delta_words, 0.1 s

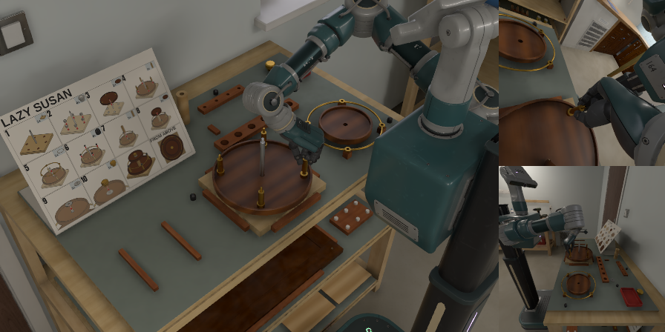R 134 950 981, 1 100 0, 100 -1 -4, 2, tips 15 35 124, 16 58 125, 7 45 63, -10 43 56, -22 42 51. Base. Camera 1066, 0 70 71, 100 0 0

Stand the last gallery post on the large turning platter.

R down 2 tipaway 0 close 2t501514495i502487495m500499500r500499500l501500500
